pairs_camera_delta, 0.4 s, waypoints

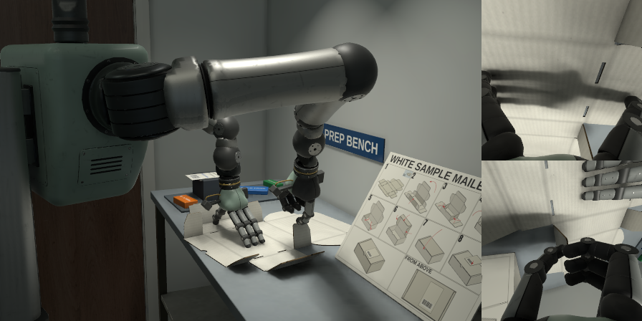R 154 151 1320, -3 84 54, -52 -48 71, 0, tips 0 0 145, 23 11 108, 0 12 109, -23 11 108. L -17 214 1446, 8 97 24, -55 -16 82, 126, tips 0 103 125, 23 -102 129, 0 -102 129, -23 -103 129. Base. Camera 1391, 0 -98 -21

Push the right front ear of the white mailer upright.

R: position x=-49 y=+17 z=-82 rotation rx=-2.9 ry=-2.5 rz=+3.2 grip=+1 thumb thumb_x=+0 thumb_y=+0 thumb_z=+0 index index_x=+0 index_y=+0 index_z=+0 middle middle_x=+0 middle_y=+0 middle_z=+0 ring ring_x=+0 ring_y=+0 ring_z=+0 | L: position x=-4 y=+15 z=+5 rotation rx=+2.0 ry=-0.4 rz=+1.1 thumb thumb_x=+0 thumb_y=-14 thumb_z=+10 index index_x=+0 index_y=+20 index_z=+12 middle middle_x=+0 middle_y=+0 middle_z=-1 ring ring_x=+0 ring_y=+0 ring_z=+0 | base forward=+0 left=+0 turn_left=+0.0
